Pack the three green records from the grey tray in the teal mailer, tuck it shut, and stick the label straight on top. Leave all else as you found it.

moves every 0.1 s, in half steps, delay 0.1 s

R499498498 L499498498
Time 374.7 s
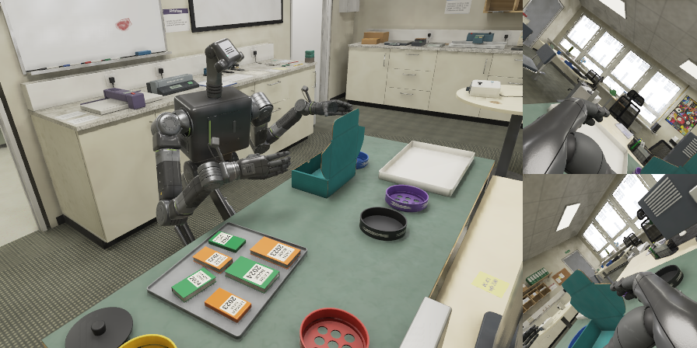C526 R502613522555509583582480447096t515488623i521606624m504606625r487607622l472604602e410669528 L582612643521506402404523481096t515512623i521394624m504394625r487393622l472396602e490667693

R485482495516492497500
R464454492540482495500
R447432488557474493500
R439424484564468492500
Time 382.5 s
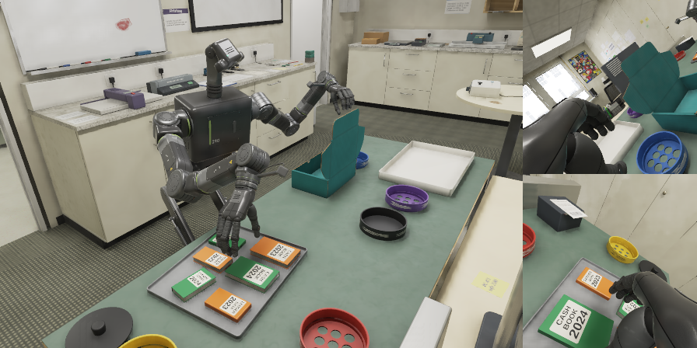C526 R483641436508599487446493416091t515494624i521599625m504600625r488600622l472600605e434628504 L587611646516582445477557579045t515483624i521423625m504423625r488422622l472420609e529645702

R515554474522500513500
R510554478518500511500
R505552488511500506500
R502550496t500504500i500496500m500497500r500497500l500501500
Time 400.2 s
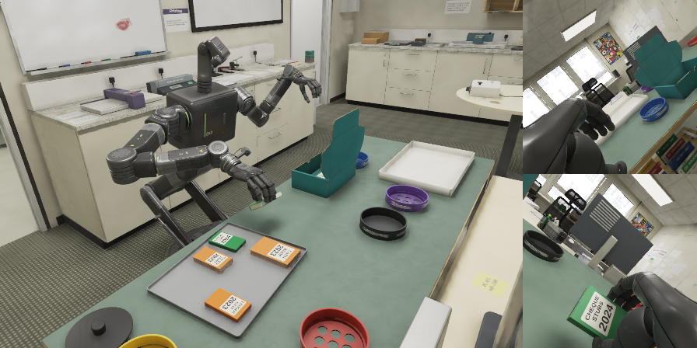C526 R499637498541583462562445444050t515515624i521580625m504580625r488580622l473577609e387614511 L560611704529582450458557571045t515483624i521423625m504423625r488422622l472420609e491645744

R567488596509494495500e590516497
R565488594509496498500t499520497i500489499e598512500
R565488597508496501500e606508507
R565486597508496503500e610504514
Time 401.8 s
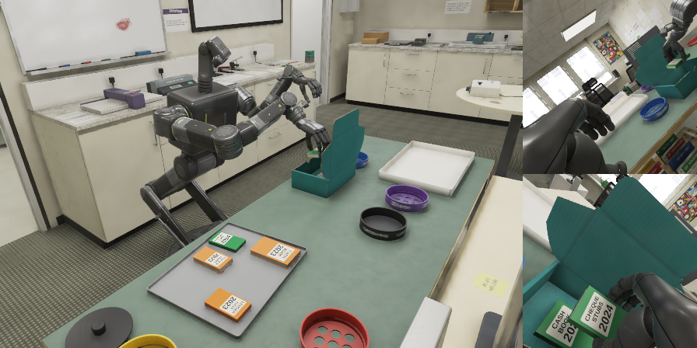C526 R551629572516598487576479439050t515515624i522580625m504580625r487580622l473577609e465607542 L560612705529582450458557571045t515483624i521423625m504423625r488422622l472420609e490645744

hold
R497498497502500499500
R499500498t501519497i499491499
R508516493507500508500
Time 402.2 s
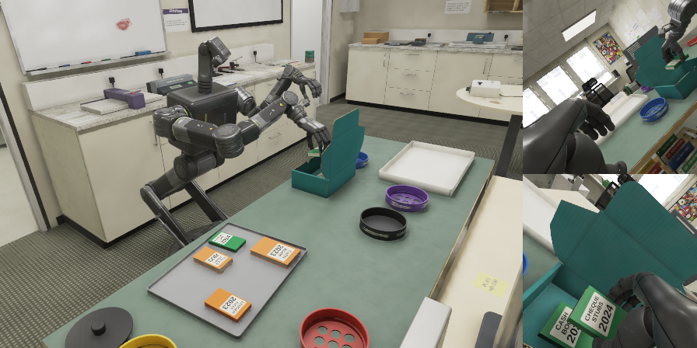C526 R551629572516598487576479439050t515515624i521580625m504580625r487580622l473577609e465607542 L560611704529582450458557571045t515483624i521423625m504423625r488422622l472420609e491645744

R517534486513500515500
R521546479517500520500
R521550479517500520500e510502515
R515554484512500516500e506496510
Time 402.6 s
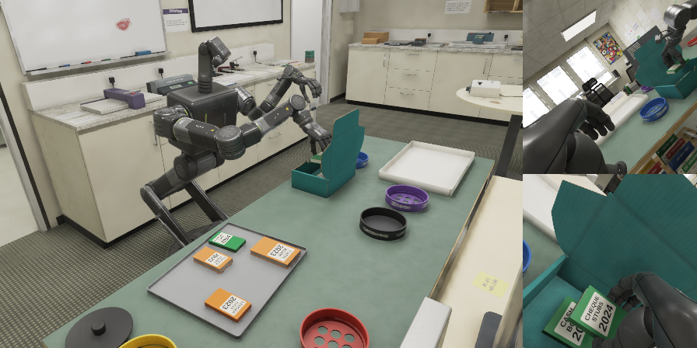C526 R554638569504600497578495437050t515515624i521580625m504580625r487580622l473577609e467609544 L560611704529582450458557571045t515483624i521423625m504423625r488422622l472420609e491645744

R509556489507500508500e502506506
R503560497503500503500e497524503
R499562498
R497548500
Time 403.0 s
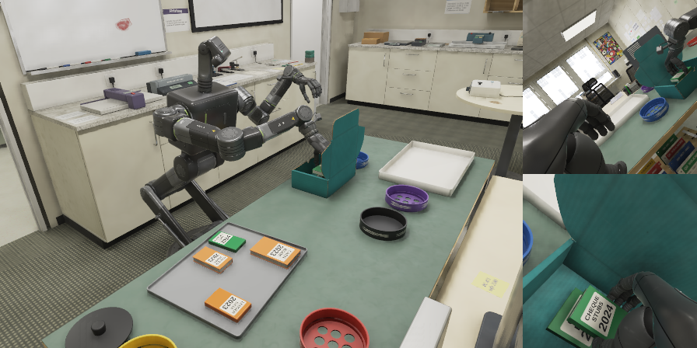C526 R556650568500600500578500437050t515515624i521580625m504580625r487580622l473577609e467612545 L560611704529582450458557571045t515483624i521423625m504423625r488422622l472420609e490645744

R497528500t500515498i500492499m500496499
R497510500t500506500i500497500m500498500r500499500
Rt500499500i500501500m500501500r500501500
Rt500499500l500502500
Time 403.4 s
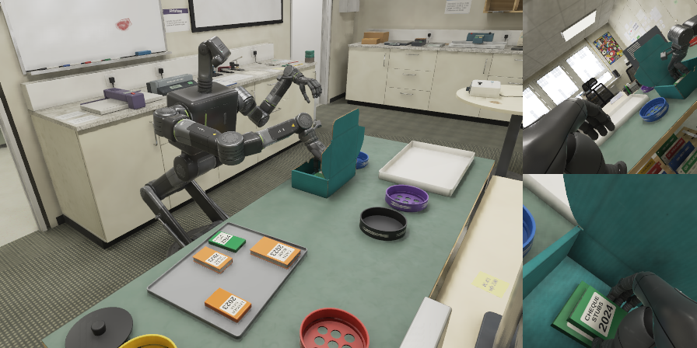C526 R556654568500600500578500437053t515513625i521581625m504581625r487581622l473577609e466615545 L560611704529582450458557571045t515483624i521423625m504423625r488422622l472420609e490645744

Rt500499500i500502500m500502500r500502500l500503500
Rt500498500i500503500m500503500r500503500l500504500
Rt500494500i500505500m500505500r500506500l500506500
Rt500493500i500506500m500506500r500506500l500511500
Ri500504500m500504500l500509500
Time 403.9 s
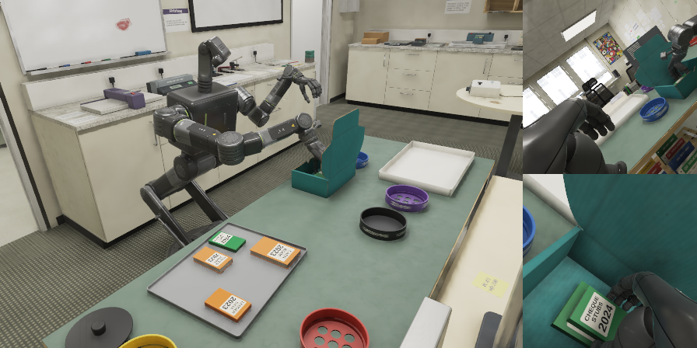C526 R556654568500600500578500437063t515508625i521586626m504586625r487586622l472586609e466615545 L560611704529582450458557571045t515483624i521423625m504423625r488422622l472420609e490645744

Rt500498500
hold
hold
R499458498
R496422498e505446496
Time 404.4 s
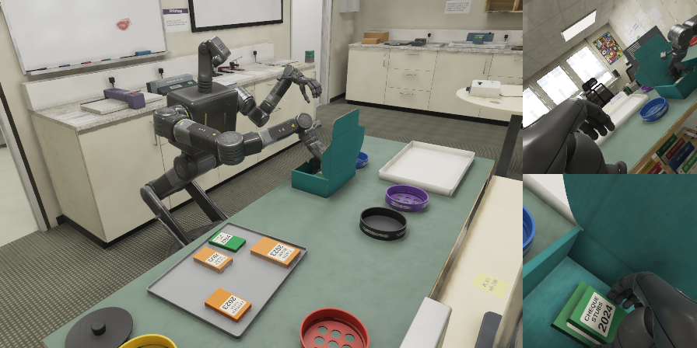C526 R556654568500600500578500437067t515506625i521588626m504588625r487588622l472590609e466614545 L560611704529582450458557571045t515483624i521423625m504423625r488422622l472420609e490645744

R486404493500504494500e497430484
R470416484498508489500r500501500e482444470
R442436463496518477500e455476441
R416454445494526466500t500499500
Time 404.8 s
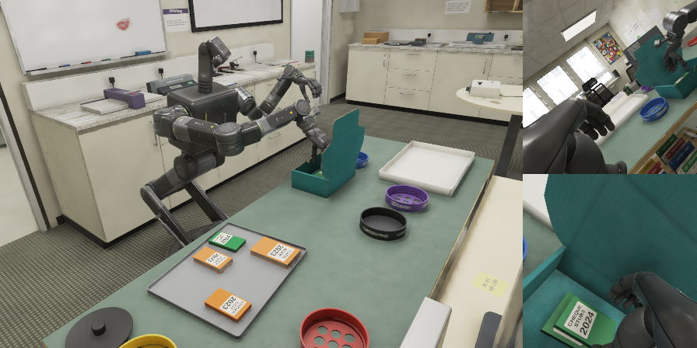C526 R554638566504600499576497435067t515506625i521588626m504588625r487588622l472590609e465604542 L560611704529582450458557570045t515483624i521423625m504423625r488422622l472420609e491645744

R400468433493532458500
R397470433495534457500
R400474433495534460500e422514440
R403478430494536466500i500501500m500501500l500501500e423510447
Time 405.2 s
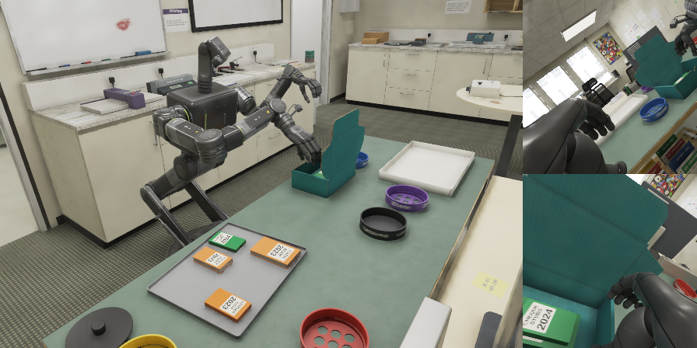C526 R534630553532594491555473421068t515505625i521588626m504588625r487589622l472590609e445607523 L560611704529582450459557571045t515483624i521423625m504423625r488422622l472420609e491645744

R408484426495536473500e429508458
R411486421497536479500r500501500e429510463
R414490416500536484500e429510466
R419492412501536489500t500499500m500501500e431506472
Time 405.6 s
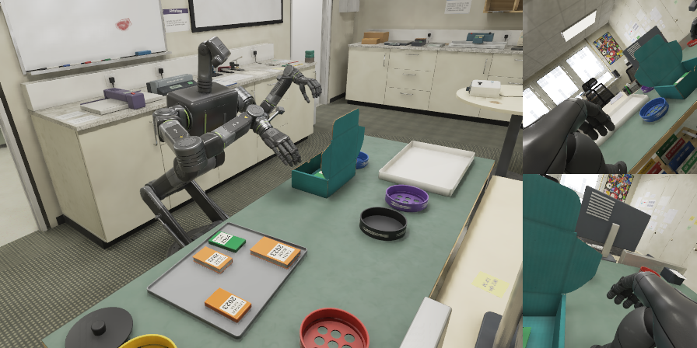C526 R517626538545586478528463412069t515505625i521589626m504589625r487589622l473590609e430609515 L560611704529582450459558570045t515483624i521423625m504423625r488422622l472420609e491645744

R422498409503536495500e432504476
R423498408505536496500i500501500e432502479
R425500409507536499500e433500484
R423498405508536503500e436498487
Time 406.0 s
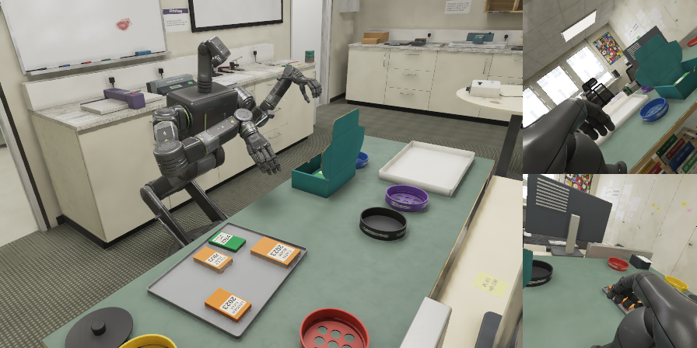C526 R501625520543585469504464407070t515505625i521589626m504589625r487589622l473590609e416609511 L560611704529582450458557571045t515483624i521423625m504423625r488422622l472420609e491645744

R425496406511536506500e438494490
R425498404515538508500e442494491
R426496405519536510500e448486495
R426496405522536513500e451476495
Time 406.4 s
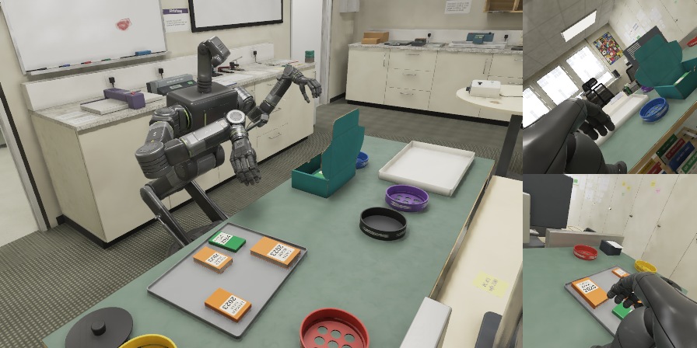C526 R486625502532589468482472406070t515505625i521589626m504589625r487589622l473590609e404608509 L560611704529582450459558570045t515483624i521423625m504423625r488422622l472420609e490645744

R425492406526536515500e455466497
R425494404527536516500e465462499
R424494402528536518500e472460501
R429496408527534516500e483462502
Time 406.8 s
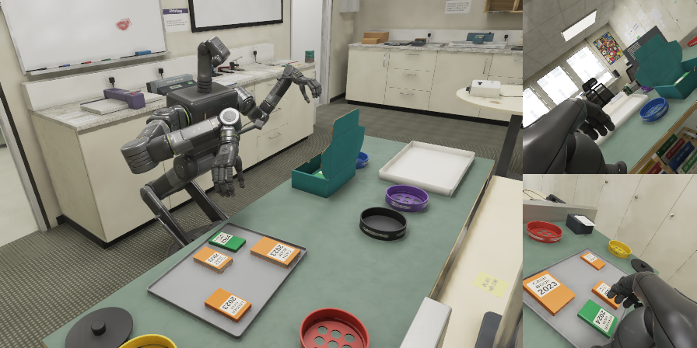C526 R470625484515597479461486409070t515505625i521589626m504589625r487589622l473590609e396601509 L560611704529582450458557571045t515483624i521423625m504423625r488422622l472420609e491645744

R452496441518522511500e489474502
R480498477507510505500
R497498497
hold
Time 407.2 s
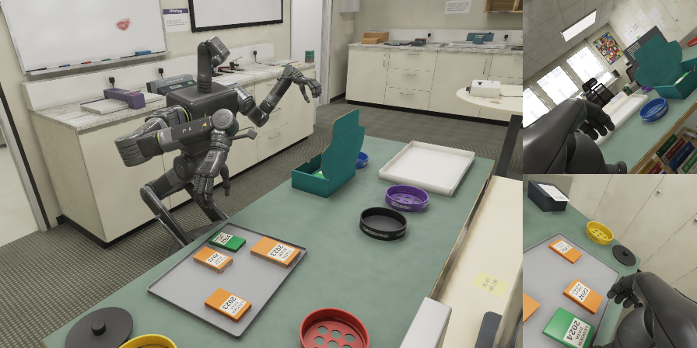C526 R462625474507599488450493414070t515505625i521589626m504589625r487589622l473590609e395598509 L560611704529582450459557571045t515483624i521423625m504423625r488422622l472420609e490645744

hold
hold
hold
R500500500
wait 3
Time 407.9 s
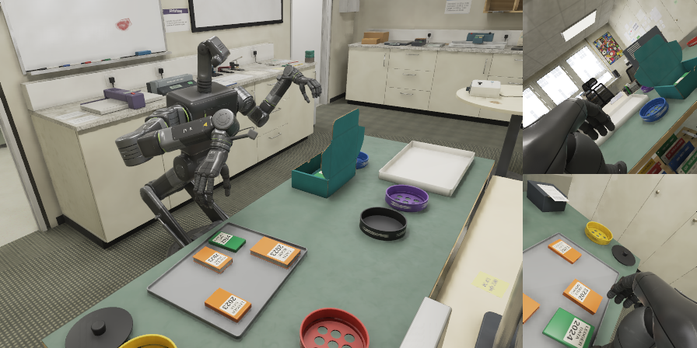C526 R462625474507599488450493414070t515505625i521589626m504589625r487589622l473590609e395598509 L560611704529582450458557571045t515483624i521423625m504423625r488422622l472420609e490645744

R505524493504500502500e503496500
R508550488507500505500e510500499
R511566485510500505500e510508499
R511566485510500505500
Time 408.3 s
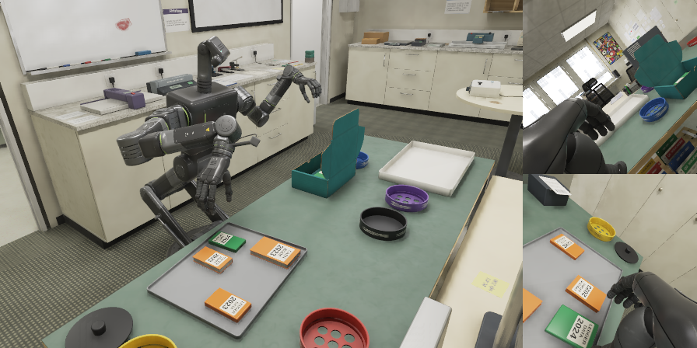C526 R464633473504600492450495414070t515505625i521589626m504589625r487589622l473590609e397598509 L560611704529582450458557571045t515483624i521423625m504423625r488422622l472420609e490645744

R511564485510500505500
R511564485510500505500
R510564487508500503500
R508562491507500502500
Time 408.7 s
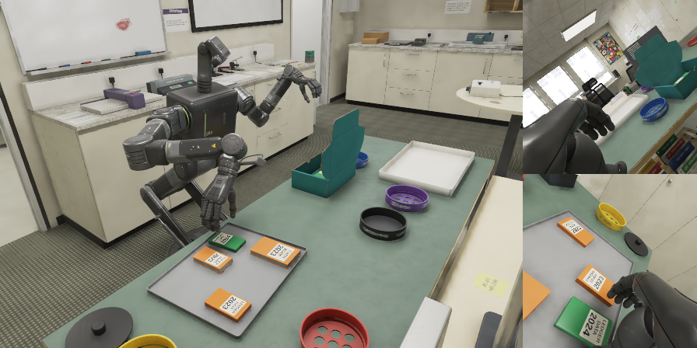C526 R466644470501600498450499413070t515505625i521589626m504589625r487589622l473590609e400601509 L560611704529582450459557571045t515483624i521423625m504423625r488422622l472420609e490645744

R503560495504500502500
R500554497t500501500i500498500m500497500r500497500l500498500
R499540498t500507500i500492500m500492500r500492500l500492500
R499524498t500510500i500489500m500488500r500488500l500490500
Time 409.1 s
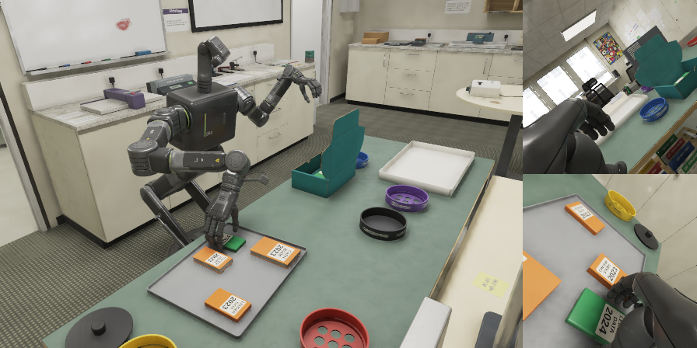C526 R466657469500600500450500413066t515506625i521587626m504586625r487586622l473586610e402607509 L560611704529582450458557571045t515483624i521423625m504423625r488422622l472420609e490645744

Rt500510500i500490500m500494500r500495500
Rt500502500i500499500m500499500r500495500l500498499
Rt501510499i500497499m500499499r500499500
R500502500t501518498i500493499m500496499r500498500
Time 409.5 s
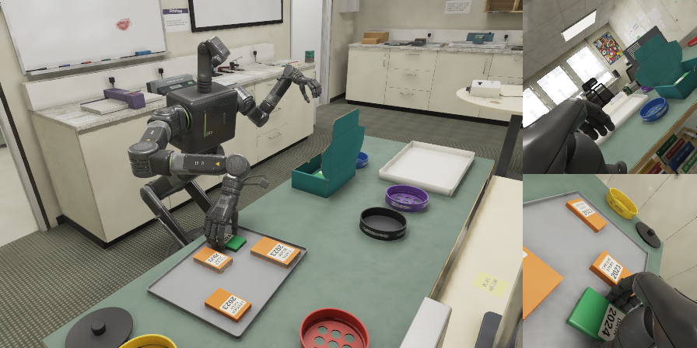C526 R466658469500600500450500413056t515511625i521581625m504581625r487580622l473579609e402607509 L560611704529582450458557571045t515483624i521423625m504423625r488422622l472420609e490645744

Rt501521497i500490499m500495499r501497500
Rt501522496i500487499m500492499l500499500
Rm500491499l500497500
R499486498r500496499
R500460500e499478498
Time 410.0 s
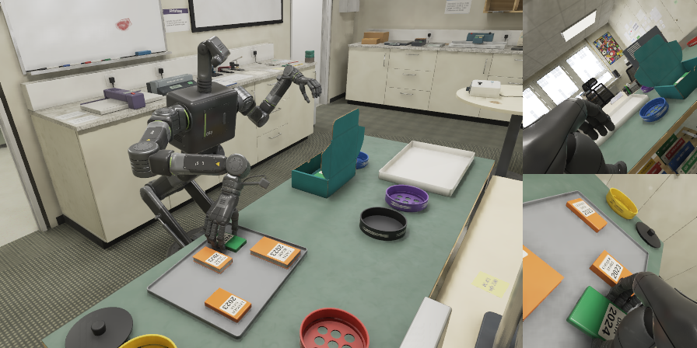C526 R467658469500600500450500413053t516513624i521581625m504581625r488580622l473579609e402608509 L560611704529582450458557571045t515483624i521423625m504423625r488422622l472420609e490645744

R502438506499498498500
R509434516493494495500
R523444536484488490500
R542458561473478484500
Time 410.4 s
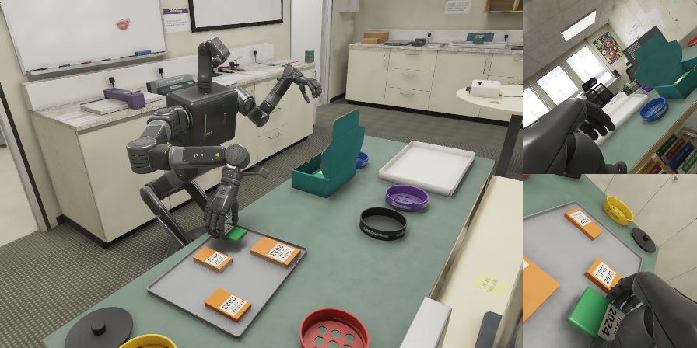C526 R468647471502600497452499412053t516512624i521580625m504580625r487580621l473577609e401603509 L560611704529582450458557571045t515483624i521423625m504423625r488422622l472420609e491645744

R559468584463470479500t499523497m500493499
R567474596459466474500e506500500
R568478597459466474500e520500501
R568478597465466478500e534502503
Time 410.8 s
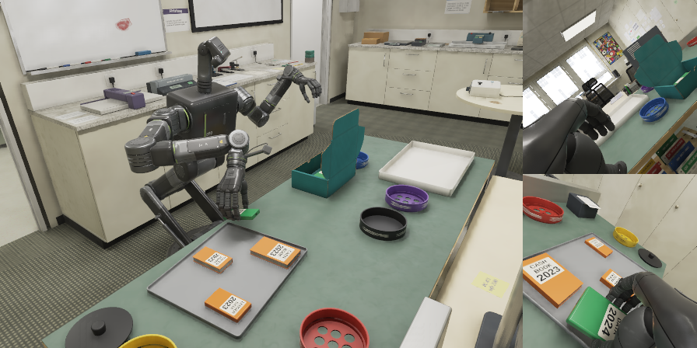C526 R480641486519595474469481407053t515512625i521580625m504580625r487580621l473577609e402603509 L560611704529582450458557571045t515483624i521423625m504423625r488422622l472420609e491645744

R569478596472466482500e545504503
R570476593475466487500e555500506
R570476590479466491500e560496509
R570474590486466496500e566492512
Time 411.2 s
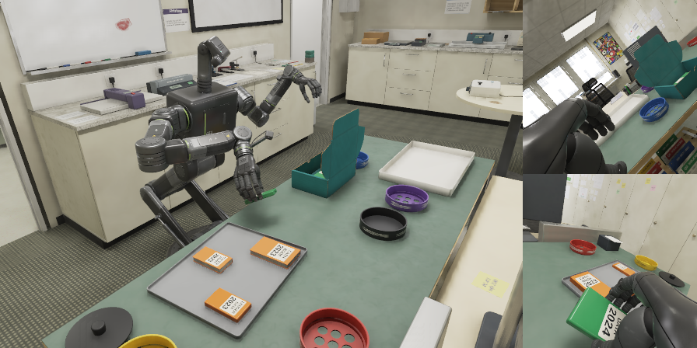C526 R495636505537585462488464407053t515512625i521580625m504580625r487580621l473577609e413603510 L560611704529582450458557571045t515483624i521423625m504423625r488422622l472420609e490645744

R571474589490466501500e568488515
R571474589493466504500e569486519
R571474589494466505500e572482525
R571474589495466507500e568480526
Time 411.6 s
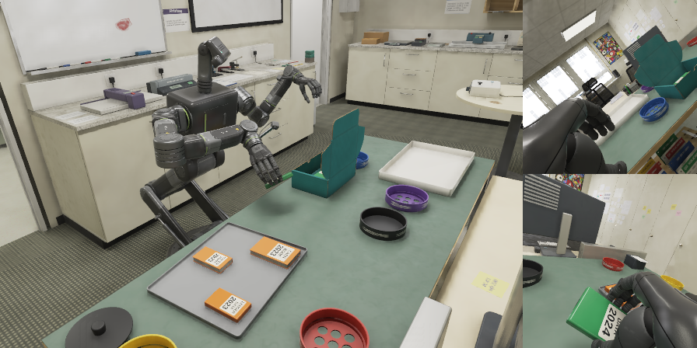C526 R511631523544583466510458410053t515512625i521580625m504580625r487580621l473577609e426600514 L560611704529582450458557571045t515483624i521423625m504423625r488422622l472420609e491645744

R571480589496466511500e570480532
R573484591497466515500e572478538
R574488592497466521500e573476542
R575492591499464527500e573478548
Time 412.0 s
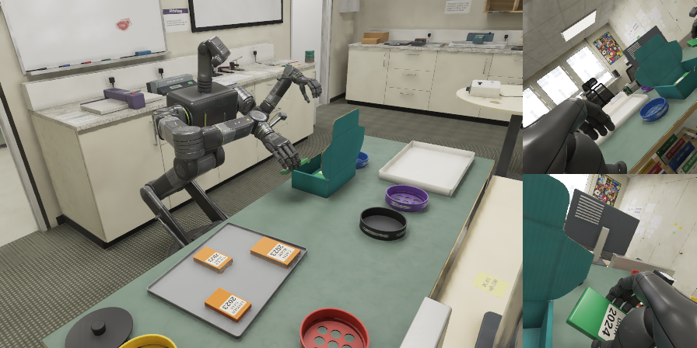C526 R526628541544586474534457416053t515512625i521580625m504580625r487580621l473577609e441596521 L560611704529582450458557571045t515483624i521423625m504423625r488422622l472420609e490645744

R577494589501464528500e573478554
R577496589500464531500e573480561
R577500592500464534500e577484571
R577500592502464536500e572482578
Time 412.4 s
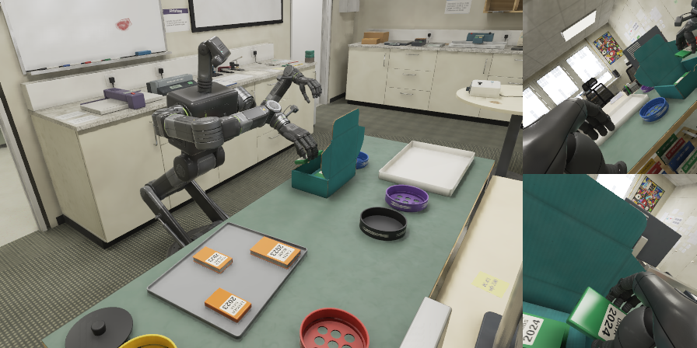C526 R541628559529594483561468428053t515512625i521580625m504580625r487580621l473577609e456592532 L560611704529582450458557571045t515483624i521423625m504423625r488422622l472420609e491645744

R561500574501472528500
R531498539
R505498509501496504500
hold
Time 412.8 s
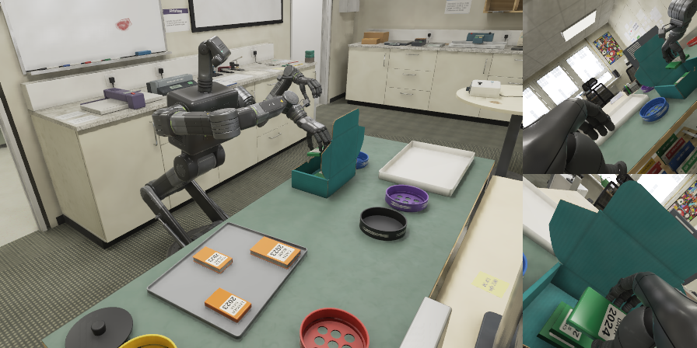C526 R551629572516598487576479439053t515512625i521580625m504580625r487580621l473577609e463591541 L560612705529582450458557571045t515483624i521423625m504423625r488422622l472420609e490645744

R496498495502500499500
R500502497
R511520491507500508500
R521540482516500518500
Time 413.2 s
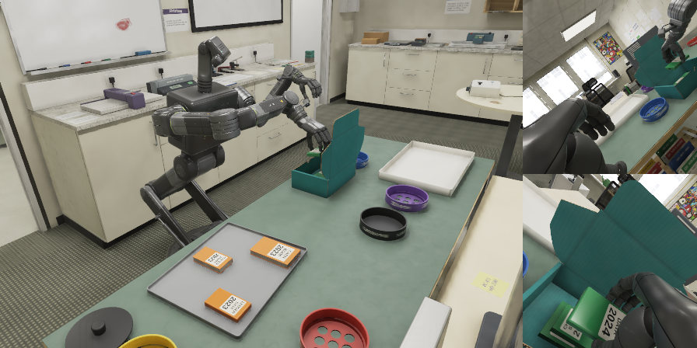C526 R551630571516598488576480439053t515512625i521580625m504580625r487580621l473577609e463592541 L560611704529582450458557571045t515483624i521423625m504423625r488422622l472420609e490645744

R524556476518500524500
R521558479517500520500
R512564487510500512500
R503564495e507532505
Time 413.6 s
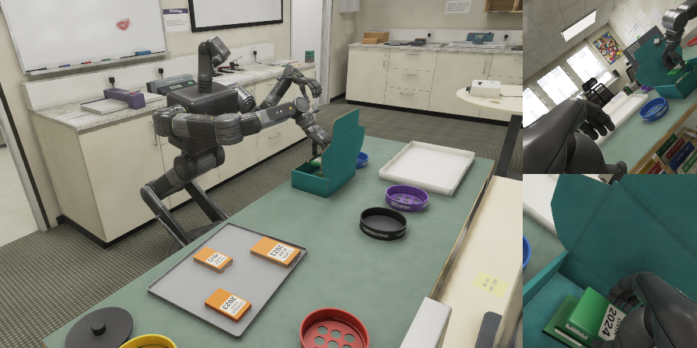C526 R555641568502600499578498437053t515512625i521580625m504580625r487580621l473577609e466599543 L560611704529582450458557571045t515483624i521423625m504423625r488422622l472420609e490645744

R499548498e501520502
R497526500500500500500t501517498i499491499m501494499r500498500
R497508500t500506500i500497500m500498500r500499500
Rt500499500i500501500m500501500r500501500l500501500
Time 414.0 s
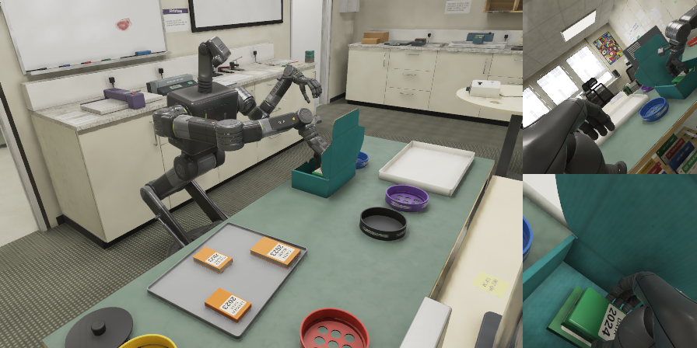C526 R556650567500600500578500437053t515512625i521580625m504580625r487580621l473577609e466602543 L560611704529582450458557571045t515483624i521423625m504423625r488422622l472420609e490645744

Rt500499500i500501500l500502500
Rt500499500i500502500m500502500r500502500l500503500
Rt500498500i500502500m500503500r500503500l500503500
Rt500495500i500506500m500506500r500506500l500507500
Rr500506500l501508500
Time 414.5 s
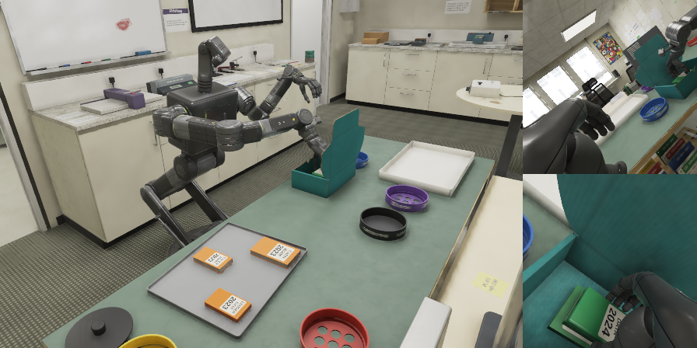C526 R556650568500600500578500437061t515508625i521584626m504584626r487584621l473581609e466602543 L560611704529582450458557571045t515483624i521423625m504423625r488422622l472420609e490645744

Rt500497500
hold
Rl500500501
Rt500501500
Rl499501500
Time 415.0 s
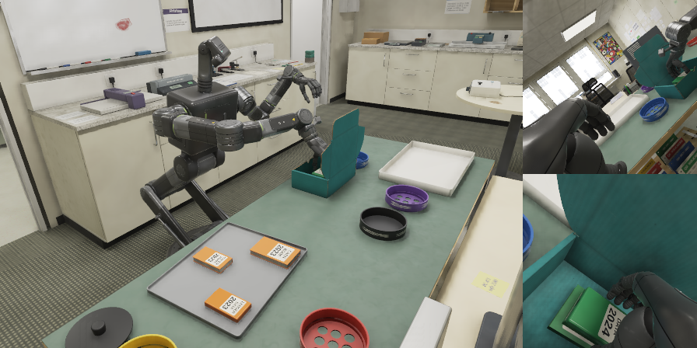C526 R556650568500600500578500437068t515505625i521587626m504587625r487588621l473588609e466602543 L560611704529582450458557571045t515483624i521423625m504423625r488422622l472420609e490645744

Rl499502499
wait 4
R497496500
hold
hold
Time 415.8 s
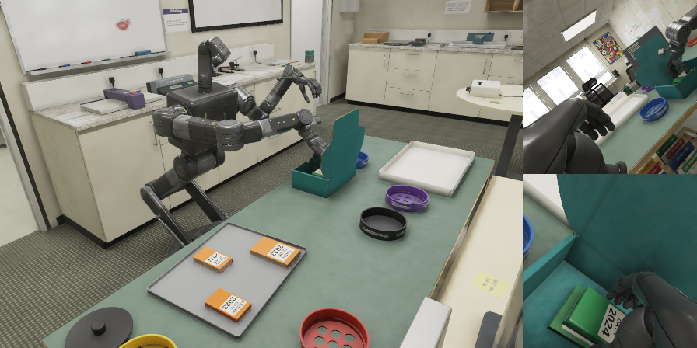C526 R556650568500600500578500437067t515506625i521587626m504587625r487588621l473586610e466602543 L560611704529582450458557571045t515483624i521423625m504423625r488422622l472420609e490645744

hold
R497462500
R496426501499500498500
R488410508491500489500
R479420515483500477500
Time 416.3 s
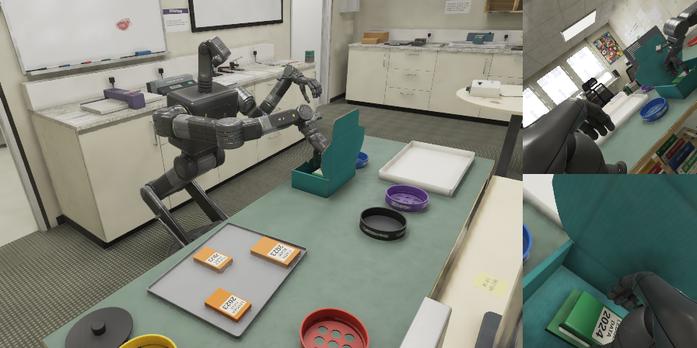C526 R555641568501600499578499437067t515506625i521587626m504587625r487588621l473586610e466597543 L560611704529582450458557571045t515483624i521423625m504423625r488422622l472420609e490645744

R469430522474500467500e483458483
R466438524468500459500t500498500i500502500m500502500r500502500l499505498e483458486
R470438520464500455500
R483434504464500455500t500497500i500503500m500504500r500504500l499507498
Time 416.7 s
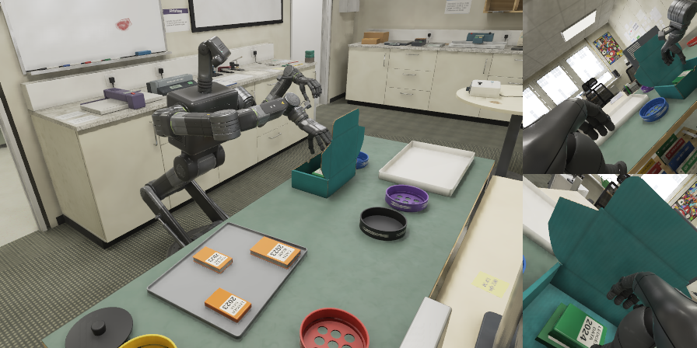C526 R551627572525595480574469440068t515505625i521588626m504588625r487589621l473587610e462589540 L560611704529582450458557571045t515483624i521423625m504423625r488422622l472420609e490645744

R498428483464500455500t500495500i500505500m500505500r500505500l500507498
R514422467464500455500t500497500i500503500m500504500r500504500l499506498e489470496
R520422459465500453500t500493500i500507500m500507500r500507500l500507497e490472498
R523420456465500453500t500496500i500503500m500503500r500503500l500504498e490474498
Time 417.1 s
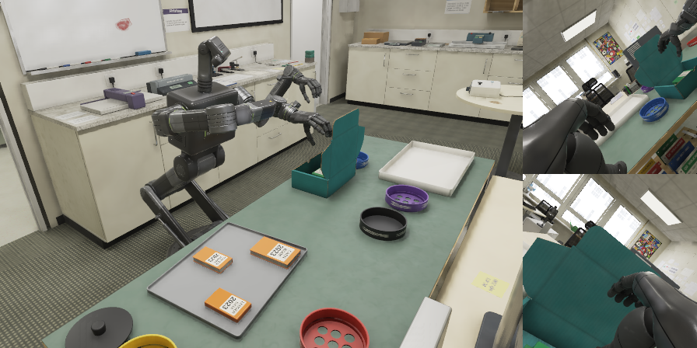C526 R553612567552575459558434453077t515501625i521593626m504593626r487594622l472594607e460583539 L560611704529582450458557571045t515483624i521423625m504423625r488422622l472420609e490645744

R522422455464500455500t500495500i500504500m500504500r500504500l500504498
R522426458466500458500i500502500
R513450473478500471500
R504478489491500487500
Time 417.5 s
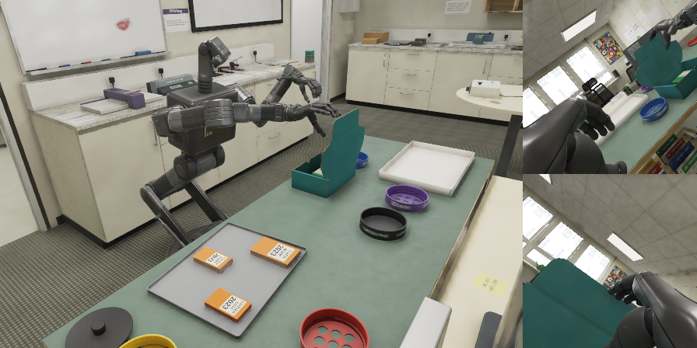C526 R558596558569545444535411472088t515495625i521598626m504598626r487598622l472599605e458581538 L560611704529582450458557571045t515483624i521423625m504423625r488422622l472420609e491645744

hold
R497500500
hold
hold
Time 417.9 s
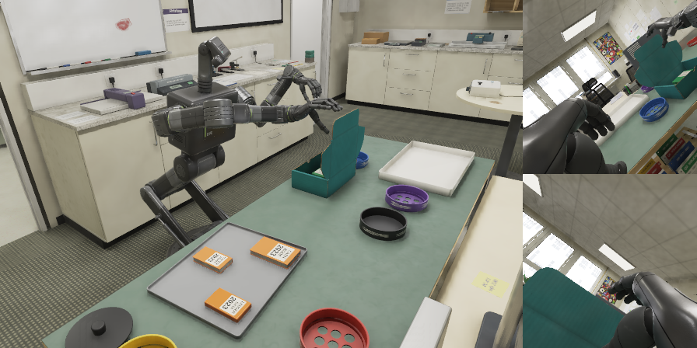C526 R558595558571542443533409473088t515495625i521599626m504598626r487598622l472599605e458581538 L560611704529582450458557571045t515483624i521423625m504423625r488422622l472420609e491645744

R514504485t500501500i500498500m500499500r500499500l500502499
R532510473t500503501r500498500l500498501e509508508
R541514465t500514502i499493501m500496500e509510508
R539512466t500503500i500497500r500496500l500499500
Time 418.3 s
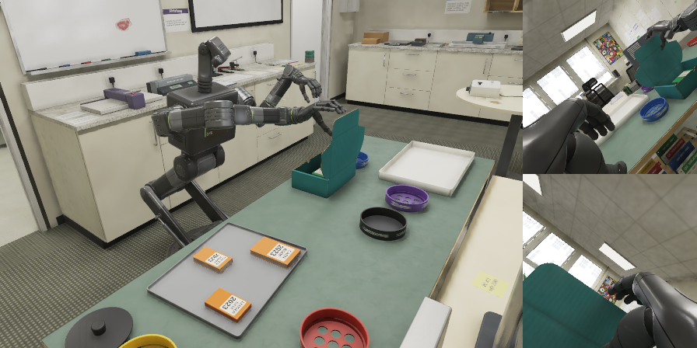C526 R563597554571542443533409473083t515499626i521596626m504597626r487597622l472598606e460582539 L560611704529582450458557571045t515483624i521423625m504423625r488422622l472420609e490645744

R527510477t500499499l500499500
R514508485499500498500t500495498i500499499m500496500r500495500l500498501
R502504496497500497500t500499499i500498500l500495502
R497502500497500497500t500502500i500496500m500495500r500496500l500494503
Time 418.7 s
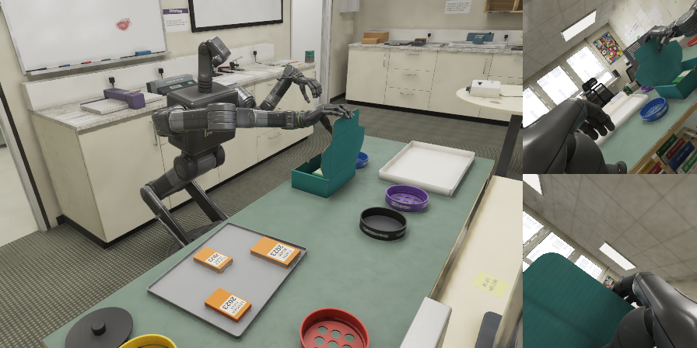C526 R568599550571541443532409474078t515499625i521592625m504592626r487592622l472595607e461585540 L560611704529582450458557571045t515483624i521423625m504423625r488422622l472420609e490645744

R494502502496500495500t500504500
R493504504495500494500t500504500i500497500m500496500r500496500l500496502
R493504504495500491500i500497500
R493504504494500490500t500503500i500496500m500496500r500496500l500497501
